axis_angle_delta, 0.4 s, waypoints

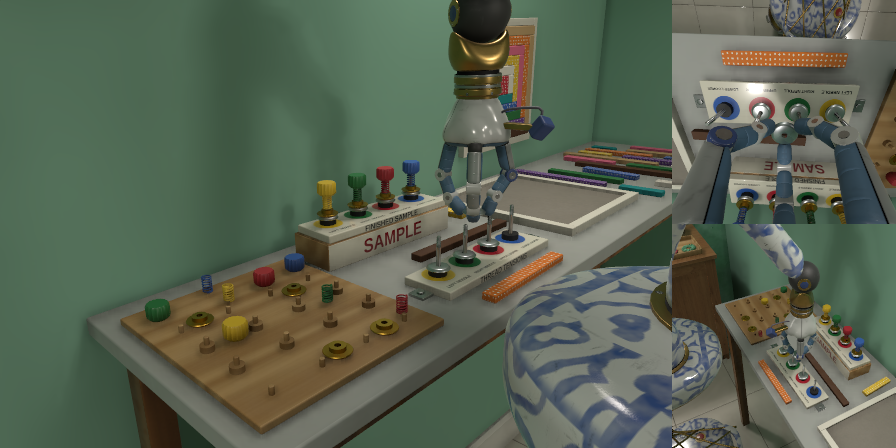R 439 -84 84, -1 0 -100, 30 95 -1, 26, tips 0 -20 146, 19 11 146, -18 11 146. Base. Camera -80 468 314, 80 -51 -32, -54 -84 -4

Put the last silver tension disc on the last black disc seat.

position: 1.6 -9.6 -0.4; rotation: -0.02 0.05 -1.00 1.1; gripper: 1.1; thumb: 0.0 0.9 -0.4; index: -0.9 -0.8 -0.5; middle: 0.9 -0.7 -0.5
base: 0.0 0.0 0.0
